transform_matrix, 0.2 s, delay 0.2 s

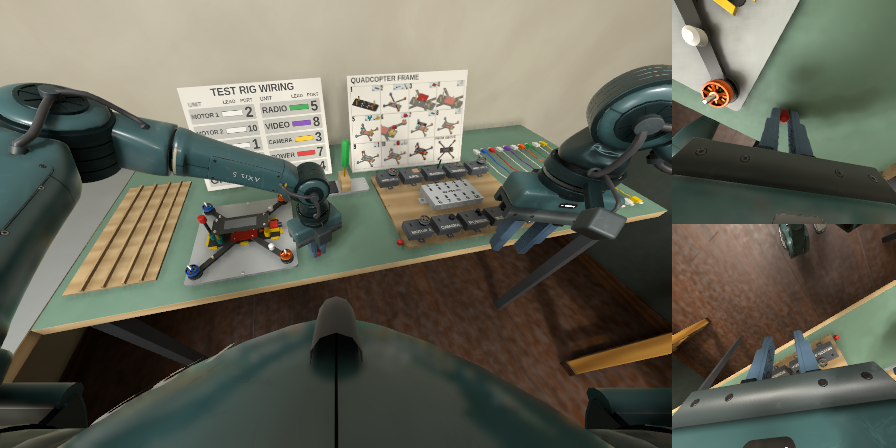R 330 -284 186, 0 0 -100, 16 99 0, 28. L 436 46 17, 1 0 -100, 54 -84 1, 13. Base. Head 0 48. Camera 108 0 479, 67 0 -74, 0 -100 0
right matrix: -0.987 0.162 0.000 0.330 0.162 0.987 0.000 -0.284 0.000 0.000 -1.000 0.186; gripper: 0.028
left matrix: 0.842 0.539 0.006 0.436 0.539 -0.842 -0.003 0.046 0.004 0.006 -1.000 0.017; gripper: 0.013
base: 0.000 0.000 0.000
head: 0.001 0.837

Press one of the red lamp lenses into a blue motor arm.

right matrix: -0.987 0.162 0.001 0.330 0.162 0.987 0.000 -0.284 -0.001 0.000 -1.000 0.186
left matrix: 0.840 0.542 0.007 0.436 0.542 -0.840 -0.003 0.047 0.004 0.006 -1.000 0.047; gripper: 0.000
